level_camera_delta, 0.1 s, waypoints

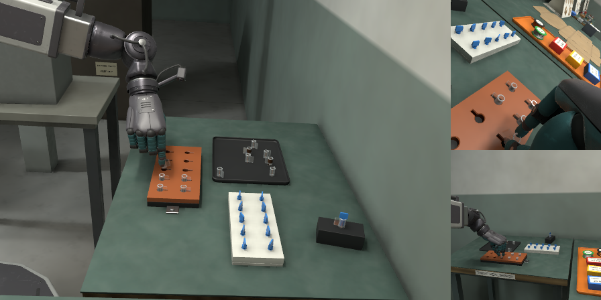R -111 448 800, 9 100 0, 20 -2 -98, 0, tips 23 37 122, 20 59 122, 6 29 74, -8 26 66, -19 29 67. Base. Camera 495, 3 46 89, 100 -7 0

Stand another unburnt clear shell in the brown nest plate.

R500504498501498504501t501507497i500495499m500500500r499500502l502500498 B500500500
